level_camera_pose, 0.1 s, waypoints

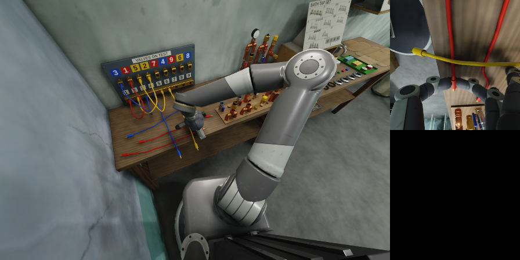R 30 675 455, 26 95 16, -34 -6 94, 6, tips 0 -19 157, 30 114 165, 0 11 160, -30 99 175. Base. Camera 691, 0 83 56, 100 0 0
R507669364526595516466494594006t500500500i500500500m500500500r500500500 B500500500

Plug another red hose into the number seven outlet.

R507665364527595515467495594000t500506498i500490507m500489494r500496501
